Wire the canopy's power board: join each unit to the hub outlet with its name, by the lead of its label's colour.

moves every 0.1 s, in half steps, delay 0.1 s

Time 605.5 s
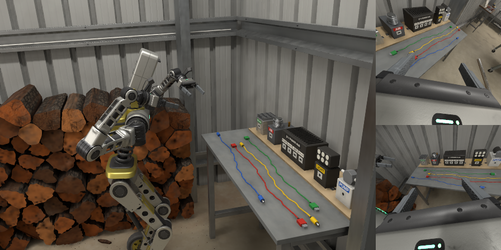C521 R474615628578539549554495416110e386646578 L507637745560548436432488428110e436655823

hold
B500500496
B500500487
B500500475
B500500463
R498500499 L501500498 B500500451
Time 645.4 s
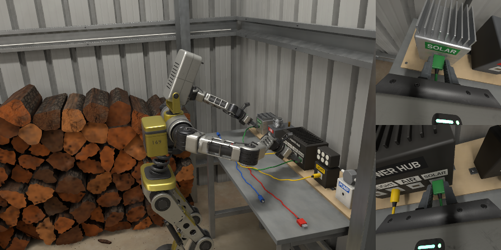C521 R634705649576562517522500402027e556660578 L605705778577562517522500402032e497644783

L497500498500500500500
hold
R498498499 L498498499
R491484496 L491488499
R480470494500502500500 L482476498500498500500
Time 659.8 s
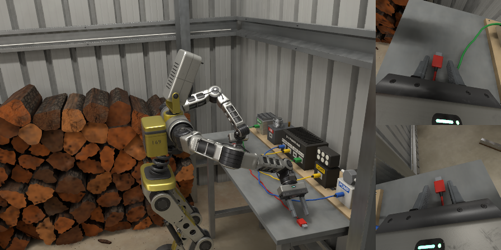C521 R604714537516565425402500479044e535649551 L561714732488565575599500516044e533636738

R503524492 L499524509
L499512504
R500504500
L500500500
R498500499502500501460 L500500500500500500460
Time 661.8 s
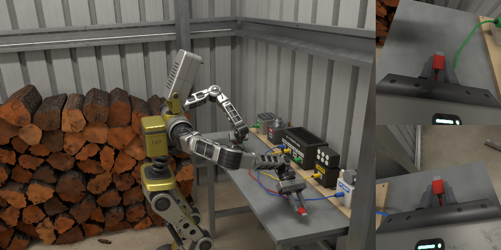C521 R605706546525565429406500467027e532648548 L565711733498565576600500503027e532632739

R509468598500466500500e511484509 L527470499500534500500
R510486603500464500500e517486514 L529472500500534500500
R510494603500462500500e523488520 L530476498500534500500
R510500600500464500500 L530478498500534500500
R509500598500464500500 L532482500500534500500
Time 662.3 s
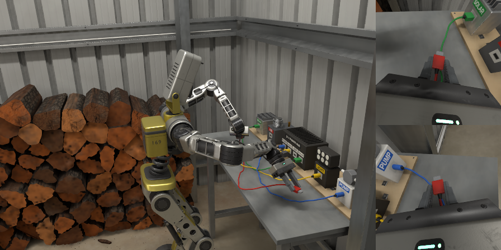C521 R607699570546565439420500440027e536645551 L571703732520565574596500473027e529626742

R509498598502464501500 L533484501498534499500e486498532
R508498597502464501500 L535488502498534499500e487502534
R508500597500462500500 L535492502500534500500e486498529
R508500597500462500500 L536494500500534500500e485506533
R508500597500464500500 L536496500500534500500e484514538
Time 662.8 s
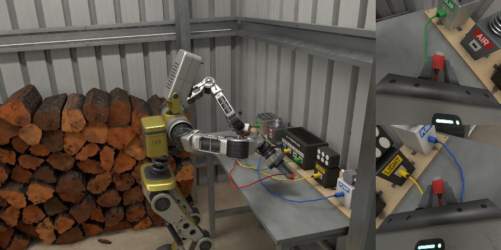C521 R609699597564565459446500416027e543643558 L581699733543565563583500444027e525624749

R506498598500464500500 L537498503500534500500e484510535
R506498598500464500500 L537500503500534500500
R505498600502464501500 L535502502500534500500e482512534
R505500604502464501500 L535506502500534500500e482524538
R505500607500462500500 L538506501498534499500
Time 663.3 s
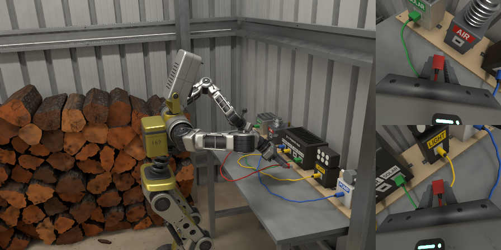C521 R611699625574565483478500402027e550642568 L591699733561565546560501420027e520627758

R507500608500462500500e525494548 L538506501499534497500
R514504608501464498500e526498554 L538510501500534500500
R525510603501468498500e525504556 L538512501500534500500e488524525
R538520581502472501500e521512548 L537514503500528500500e489532524
R548526554502478501500e514516536 L535516505498520499500e497528512
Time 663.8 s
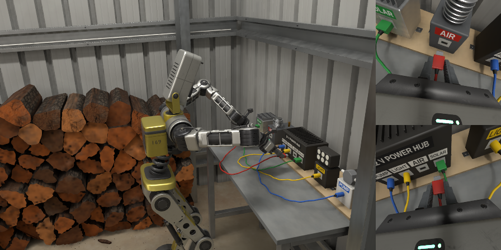C521 R615700654576565509512499401027e558641583 L601701733572565524531500405027e516633766

R544526527500488500500 L531514504498512499500
R532518510 L524512504500504500500
R518510502 L513508502
R507504500 L506504499
hold
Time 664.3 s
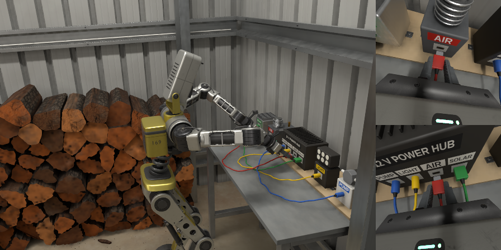C521 R625705663574565517522500402027e561645590 L609705734574565516521500402027e517638766

hold
hold
hold
R507500500 L508500503
R515500503 L514500504
R517500504 L517500504
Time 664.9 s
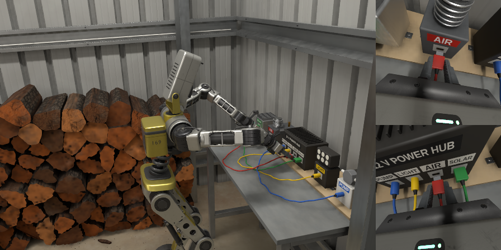C521 R626705663574565516522500402027e561645590 L610705735574565517522500402027e518638766

R517500504 L518500505
R518500505 L518500505
R524500504 L523500506
R533500505501500498500 L532500507
R534500506 L533500508
